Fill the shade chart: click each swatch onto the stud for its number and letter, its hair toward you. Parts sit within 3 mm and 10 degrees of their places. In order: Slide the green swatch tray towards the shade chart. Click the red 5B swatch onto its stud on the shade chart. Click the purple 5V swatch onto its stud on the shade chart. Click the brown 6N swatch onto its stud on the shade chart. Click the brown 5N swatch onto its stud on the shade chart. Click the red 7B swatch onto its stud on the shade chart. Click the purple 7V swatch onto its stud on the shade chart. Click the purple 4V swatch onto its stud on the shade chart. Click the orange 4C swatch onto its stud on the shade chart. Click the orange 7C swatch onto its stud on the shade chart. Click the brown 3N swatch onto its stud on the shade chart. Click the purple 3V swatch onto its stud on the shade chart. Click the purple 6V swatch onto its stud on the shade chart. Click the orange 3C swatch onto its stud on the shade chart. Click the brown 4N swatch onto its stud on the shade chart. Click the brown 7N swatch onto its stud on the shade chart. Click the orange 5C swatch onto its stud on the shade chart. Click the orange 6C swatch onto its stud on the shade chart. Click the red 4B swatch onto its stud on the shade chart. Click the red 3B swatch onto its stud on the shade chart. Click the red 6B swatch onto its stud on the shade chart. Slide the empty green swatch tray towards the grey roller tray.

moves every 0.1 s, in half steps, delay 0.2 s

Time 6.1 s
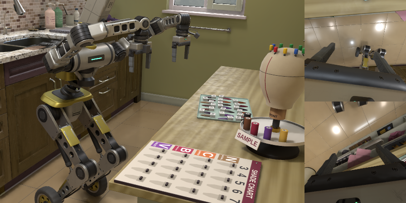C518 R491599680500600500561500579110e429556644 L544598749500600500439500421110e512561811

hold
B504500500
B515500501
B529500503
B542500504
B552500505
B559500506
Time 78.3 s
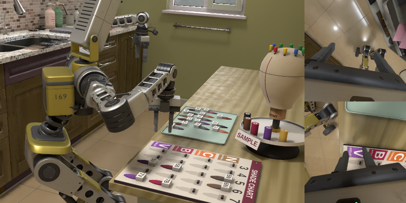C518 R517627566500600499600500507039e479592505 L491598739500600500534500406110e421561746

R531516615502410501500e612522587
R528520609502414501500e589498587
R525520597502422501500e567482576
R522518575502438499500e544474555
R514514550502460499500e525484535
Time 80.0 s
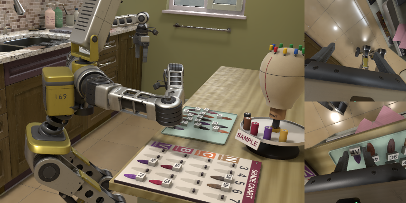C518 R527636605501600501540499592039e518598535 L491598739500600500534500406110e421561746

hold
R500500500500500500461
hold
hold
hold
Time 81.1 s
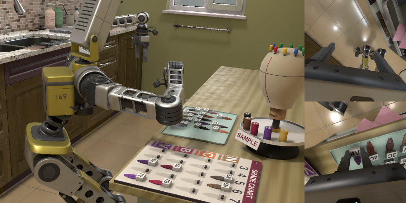C518 R527633605501600501542499591029e518596535 L491598739500600500534500406110e421561746

R486476442500570500500
R485484431500582500500
R485492425499588502500
R483498424499592502500
R483500424499592502500
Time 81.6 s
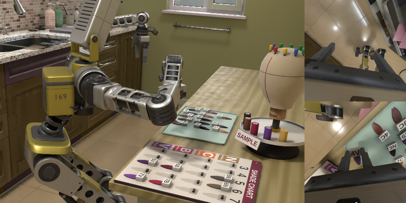C518 R524625592501600501581499558029e510594525 L491598739500600500534500406110e421561746

R483500424499592502500
R483500424498592501500
R483500424498592499500
R483500424500592500500
R483500424500592500500
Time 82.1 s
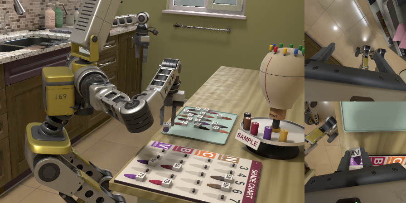C518 R519625572500600501597500477029e491594510 L491598739500600500534500406110e421561746

R485502425499590502500e423508477
R485502425499590502500
R483504424499592502500e418494488
R483504424498592501500e412464495
R484504428498586499500e412444503
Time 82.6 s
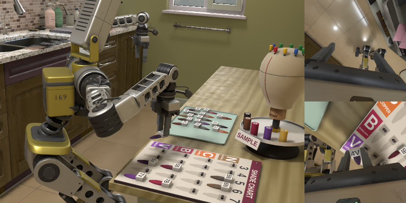C518 R515625551500600501546501411029e468595502 L491598739500600500534500406110e421561745

R486504435498576499500e425452507
R490502449500560500500e450468508
R493504467500540500500e471486506
R497502482498522499500
hold
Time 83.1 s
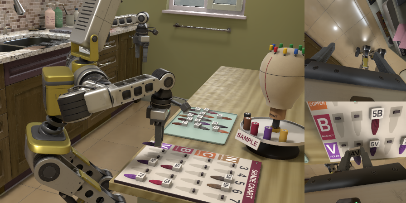C518 R511626533500600501474501403029e448585502 L491598739500600500534500406110e421561746

hold
hold
R504516501
R506532502
R504536501
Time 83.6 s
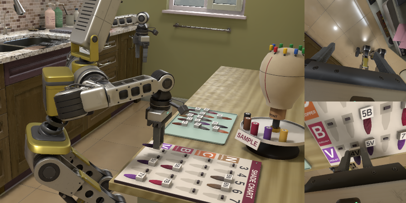C518 R511626531500600500464500407029e446585503 L491598739500600500534500406110e421561746

R502530501
R500528500
R500528500
R500532500
R500534500
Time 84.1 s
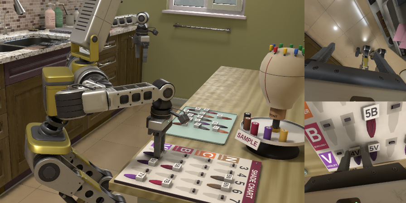C518 R512635531500600500465500406029e446584503 L491598739500600500534500406110e421561746

R500520500
R500504500
R499498502e502506499
R500494500501500502500e505510497
Re504502499
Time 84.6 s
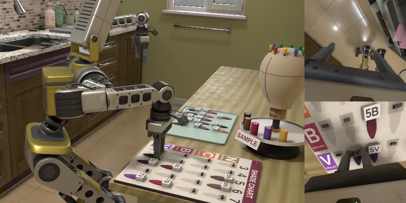C518 R512636531501600500465500406029e445584503 L490598739500600500534500406110e421561746

hold
hold
hold
R500492500499500502510
hold
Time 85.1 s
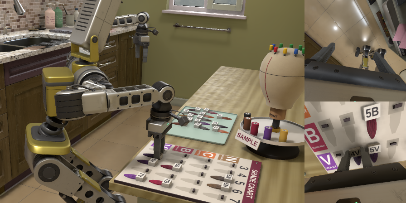C518 R512636531500600500465500406029e445585503 L491598739500600500534500406110e421561745

hold
R499502502502500501500
R499494502
R498480499
R501472504
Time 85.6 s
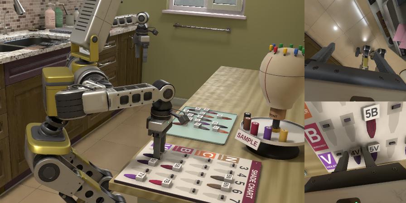C518 R512635531500600500465500406039e446584503 L491598739500600500534500406110e421561745

R506472516
R514472537499498502500
R524470561
R532470582500498500500
R536474598500496500500
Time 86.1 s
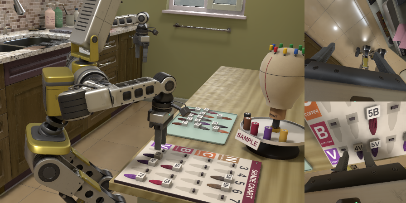C518 R513628535500600500465500406039e450585502 L490598739500600500534500406110e421561745

R537480607
R539486608502496501500
R539490608e648552558
R540496610500496500500e631532572 Le500496500
R540504610500496500500e609504574
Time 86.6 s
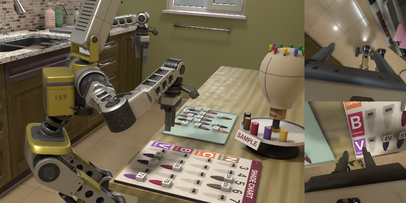C518 R522622561499600500468500405039e484594507 L491598739500600500534500406110e421561745

R539512609501496498500e589488572
R539524609502496499500e571474571 Le501498498
R539534609502496501500e563472575
R537540601500496500500e556488573
R533542591
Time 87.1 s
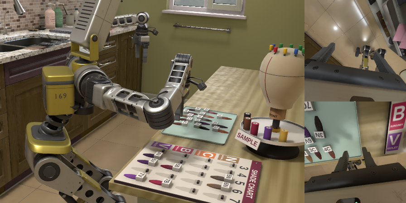C518 R533624590499600500471500404039e512595527 L491598739500600500534500406110e421560745

R527536573502498499500
R517526547
R510516524
R503508509
hold
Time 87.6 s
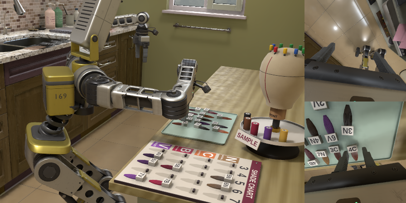C518 R540632612500600500473500404039e523595544 L491598739500600500534500406110e421560745

hold
hold
R502506499500498500500
R505514497
R503518497
R501518498
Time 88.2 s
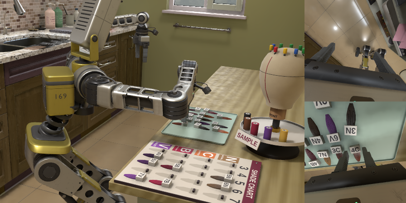C518 R541634613500600500474500403039e523595545 L491598739500600500534500406110e421560745

R500512500
hold
hold
hold
R500500500500500500461
hold
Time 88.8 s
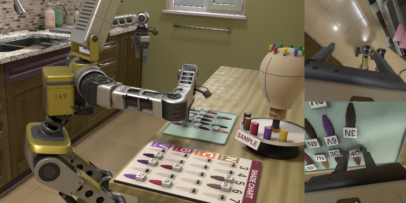C518 R541637613500600500474500403039e523597544 L491598739500600500534500406110e421560745

hold
hold
R500492500
R500474500
R500462494
R501460482
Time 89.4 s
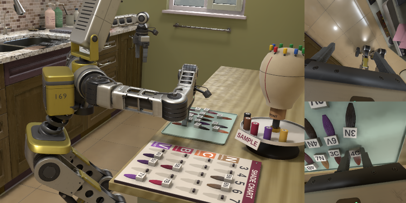C518 R541637612500600500474500403029e523597544 L491598739500600500534500406110e421560745

R504464457e480470463
R507470427500502500500e465472442
R508476402500504500500
R509484384
R510490376500504500500
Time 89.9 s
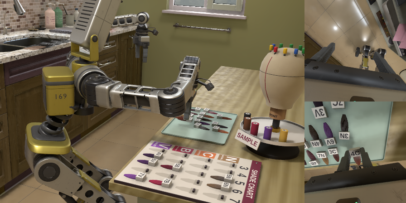C518 R542627604500600500474500404029e519591537 L491598739500600500534500406110e421560745

R508496373
R510500374498504499500
R510502374498504501500
R510500374
R510500374500504500500
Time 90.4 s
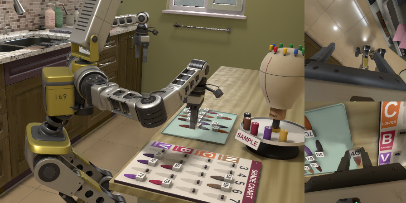C518 R545625571500600501470501405029e502593517 L491598739500600500534500406110e421560745

R510502374
R510506374498504499500
R510506382
R508504394498502499500
R508504417498502499500
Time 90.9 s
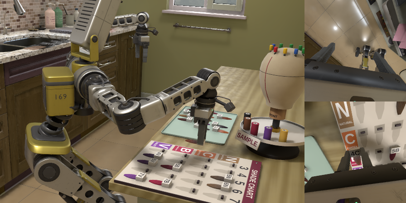C518 R548625537499600501467500406029e487595508 L491598739500600500534500406110e421560745

R506504445
R504502472
R501500490
hold
hold
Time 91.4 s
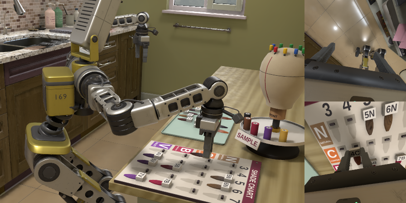C518 R550626517500600500466500406029e483595506 L491598739500600500534500406110e421560745

hold
R500516500
R500532500500502500500
R500536500
R499532502
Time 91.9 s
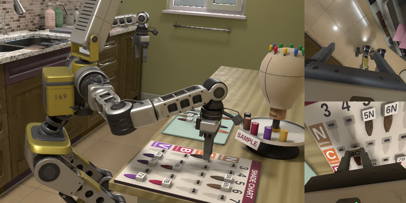C518 R550628517500600500466500406029e482595506 L491598739500600500534500406110e421560745

R499528502
R498530499
R500538500502500499500
R500544500
R500526500
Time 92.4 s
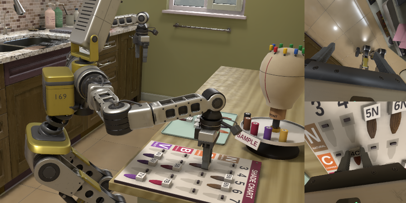C518 R550636517501600500465500406029e480595505 L490598739500600500534500406110e421560745

R500504500
R499498502
R499494502
hold
hold
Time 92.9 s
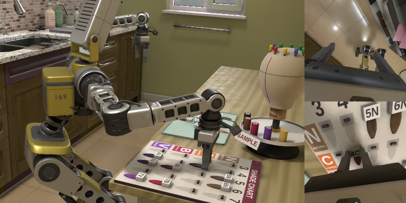C518 R550636517501600500465501406029e479595505 L491598739500600500534500406110e421561745

hold
hold
R500492500499498502510
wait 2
R500502500
R500496500
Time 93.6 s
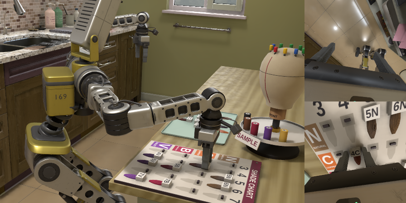C518 R550635517501600500465500406039e480595505 L491598739500600500534500406110e421560745

R498480499
R500472506500496500500
R502474515500486500500
R505480531500470500500
R511484549500450500500
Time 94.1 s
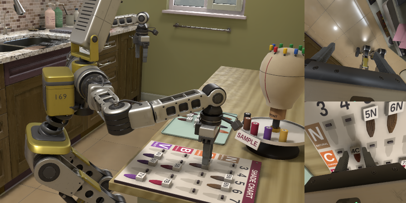C518 R550631517500600500466500406039e481595506 L491598739500600500534500406110e421560745

R515488569500432500500
R515492582500418500500
R516496588500412500500
R518498589500410500500e545494524 Le502500501
R518500589500410500500
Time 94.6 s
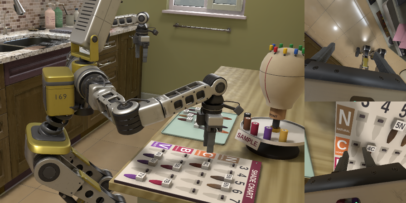C518 R552627532500600500517500401039e488595509 L491598739500600500534500406110e421560745

R517498591500410500500
R517502591500410500500
R518500589500410500500
R518500589500410500500
R518500589500410500500
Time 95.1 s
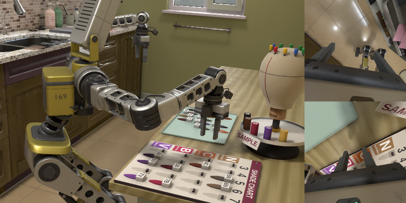C518 R557627556500600500585500447039e501594517 L491598739500600500534500406110e421560745

R518502589502410501500e549492552
R520506587502410501500e548492556
R526510587500410500500e545494559
R533516585501410498500e545498566
R538518576501416498500
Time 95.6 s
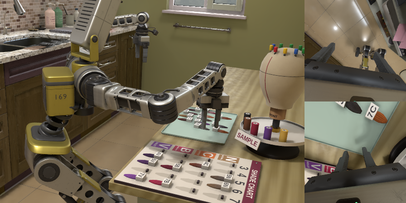C518 R562627580500600500596500528039e514593530 L491598739500600500534500406110e421561745

R539522566500424500500
R533518549500440500500
R524514532501460498500
R514508517501478498500
hold
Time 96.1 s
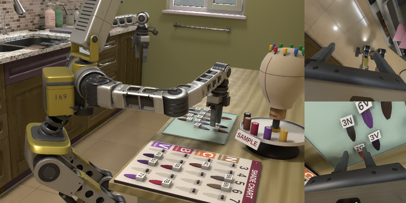C518 R571632600500600500553500585039e524593547 L491598739500600500534500406110e421561745

hold
hold
R498508499502500501500
R496514499
R496520499
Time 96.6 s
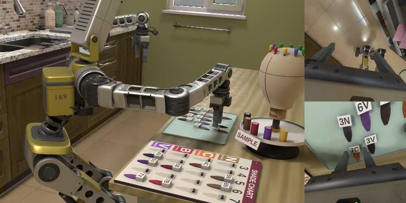C518 R572633602501600500545500590039e525594549 L491598739500600500534500406110e421561745

R498518499
R500512500
hold
hold
hold
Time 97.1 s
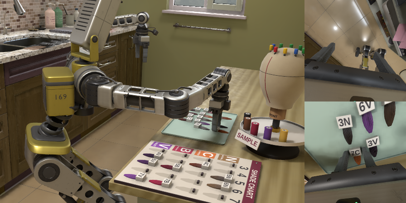C518 R572637602500600501544499590039e525596548 L491598739500600500534500406110e421561745

R500500500500498500461
hold
hold
hold
R500492500
R500474500
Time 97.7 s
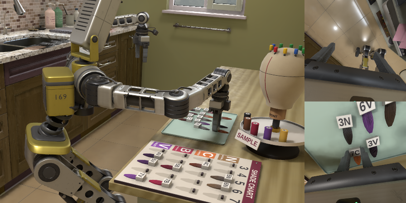C518 R572637602500600501544499590029e525596548 L491598739500600500534500406110e421561745

R495462494500506500500
R486460485500514500500
R473462463499530502500
R462468437499550502500
R455474412500570500500
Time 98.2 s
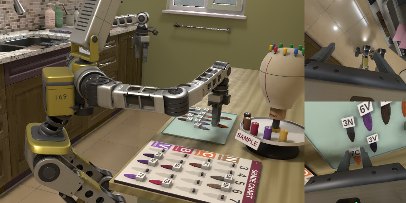C518 R571631600500600501548499588029e524593547 L491598739500600500534500406110e421561745

R453484390500582500500
R457492379499588502500
R462498374499590502500
R466500375499590502500
R466500375499590502500
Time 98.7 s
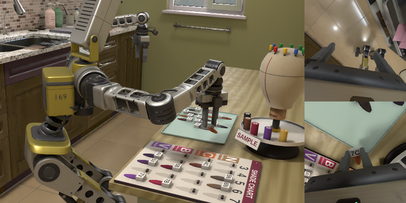C518 R559625572500600500594499533029e511593526 L491598739500600500534500406110e421561745

R467500373499592502500
R467500373500592500500
R469500374500590500500
R469500374498590501500
R467502373498590501500
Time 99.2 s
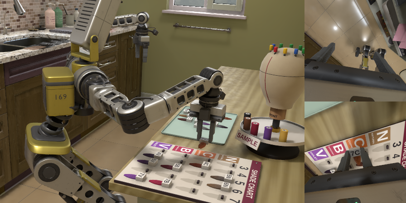C518 R550625538500600501587500451029e490595510 L491598739500600500534500406110e421561745

R467502373500590500500
R469502374500590500500
R469504374498588501500e467506490
R468506382498584501500e477508493
R471506393498576499500
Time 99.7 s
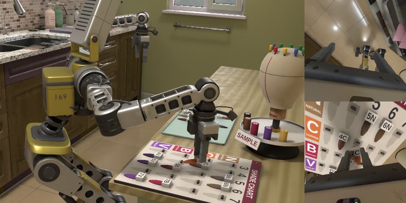C518 R541625504500600501521501402029e474595504 L491598739500600500534500406110e421561745

R479504417498558499500
R487502446498538501500
R494502471499520502500
R499502489500508500500
hold
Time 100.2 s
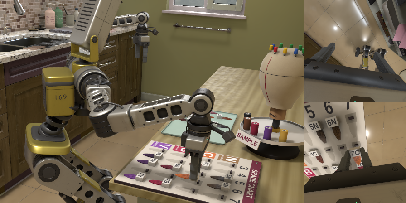C518 R535626481499600500466500406029e471596503 L491598739500600500534500406110e421561745

hold
hold
R502516501
R504530501
R502534501
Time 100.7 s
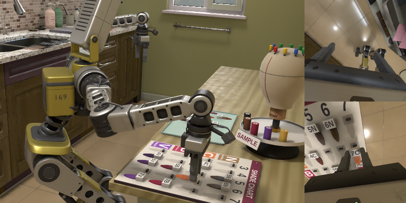C518 R535627481500600501465500406029e471595503 L491598739500600500534500406110e421561745

R500530500
R500528500
R500530500
R500540500498500499500
R500548500
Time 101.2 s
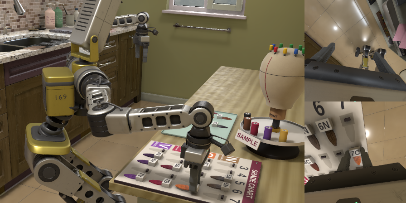C518 R536635481500600501465500406029e469596502 L491598739500600500534500406110e421561745

R500530500
R500504500e506508500
R499496502
R499492502
hold
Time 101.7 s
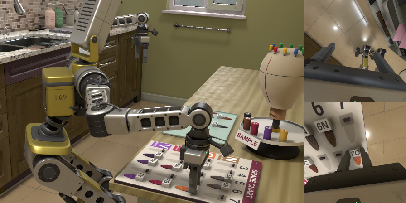C518 R536636480501600499465500406029e468596502 L491599739500600500534500406110e421561745

hold
hold
hold
R499492502501500502510
R499492502501500502509
R500496500
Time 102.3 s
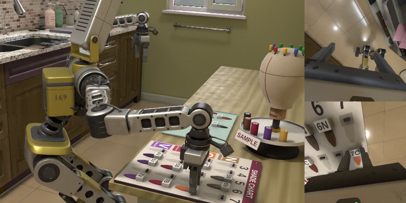C518 R536636480501600499465500406030e468596502 L491598739500600500534500406110e421561745

hold
R500494500500500500500
R500478500
R500472506500496500500
R503476518500488500500
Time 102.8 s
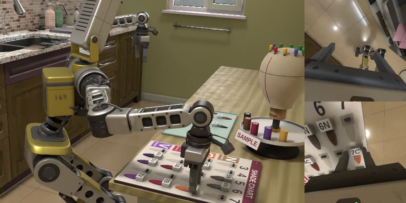C518 R536634481500600500465500406038e469596502 L491598739500600500534500406110e421561745

R506482542500472500500
R511484568500454500500
R513488591500440500500
R516492607500430500500
R518496616500424500500
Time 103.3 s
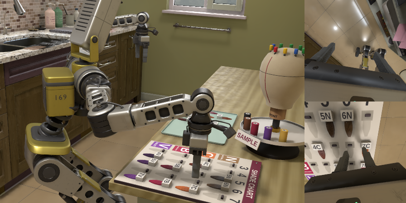C518 R537628489500600500484500401038e470596502 L491598739500600500534500406110e421561745

R519500620501422502500
R517502620501422502500
R517500620502420501500
R519500618502422501500
R519500618502422501500
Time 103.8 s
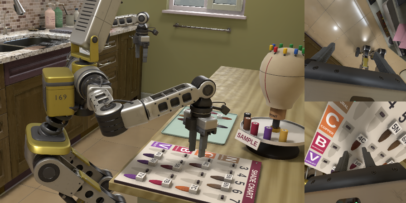C518 R542627523499600499558500418038e475595504 L491598739500600500534500406110e421561745

R519502618502422501500e565496528
R517500618500422500500e567492534
R517500618500422500500e572490540 Le501504502
R519500618502422501500
R519502618502422501500
